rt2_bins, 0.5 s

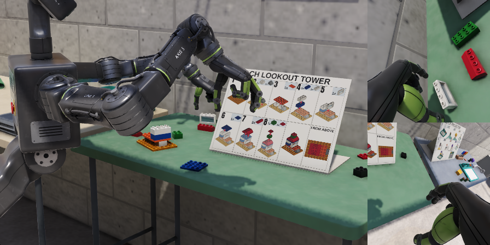R 449 -407 249, 1 0 -100, 92 -39 1, 73, tips 15 3 125, 23 91 125, 6 91 125, -10 41 66, -22 39 59. L 694 332 66, 13 15 -98, -77 64 0, 55, tips 15 1 125, 15 -95 125, 6 -44 75, -10 -40 66, -21 -39 60. Base. Camera -160 -1637 564, 34 90 -25, 93 -36 -1

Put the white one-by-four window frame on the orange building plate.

0 128 128 128 128 128 128 60 128 128 128 128 128 128 128 128 128 128 128 128 128 128 128 125 126 107 128 126 126 127 128 123 128 128 133 128 128 128 127 128 128 127 128 128 128 128 128 128
